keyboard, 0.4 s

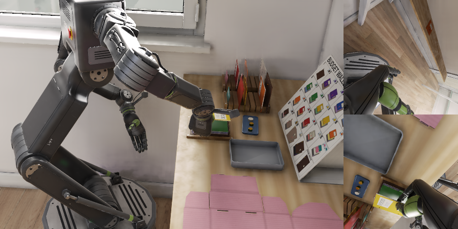R 158 757 1254, 25 26 93, -14 96 -23, 0, tips 15 40 124, 16 53 126, 7 45 62, -11 43 56, -22 42 51. L -113 1008 1490, 2 8 -100, -54 -84 -7, 96, tips 15 12 123, 21 -106 124, 4 -106 125, -13 -107 122, -28 -104 102. Base. Camera 1616, 2 51 86, 100 -3 0

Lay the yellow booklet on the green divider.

R> d1 f2 w15 k1 e1 j1
